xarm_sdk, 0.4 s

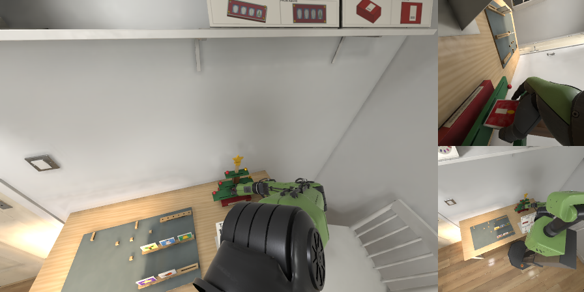R 255 -601 127, 51 -48 -72, 73 68 6, 43, tips 15 9 125, 15 89 125, 6 45 63, -10 43 56. Base. Head -60 39. Camera 93 -76 902, 39 -68 -63, -87 -50 0
arm.set_servo_cartesian([255.3, -600.9, 127.1, 175.2, 43.8, 130.0])
arm.set_gripper_position(383)
arm.move_thumb(15.1, 8.7, 124.5)
arm.move_index(14.6, 88.7, 125.3)
arm.move_middle(6.0, 45.1, 62.6)
arm.move_ring(-9.9, 43.0, 55.7)
base.move(0.0, 0.0, 0.0)
head.move(-60.3, 38.8)

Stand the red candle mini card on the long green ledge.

arm.set_servo_cartesian([255.7, -599.1, 123.2, 177.3, 44.7, 131.3])
arm.set_gripper_position(250)
arm.move_thumb(15.8, 20.6, 123.8)
arm.move_index(15.4, 76.8, 125.4)
arm.move_middle(6.0, 44.3, 63.3)
arm.move_ring(-9.8, 42.2, 56.4)
base.move(-0.1, 0.0, 0.0)
head.move(-60.2, 38.8)
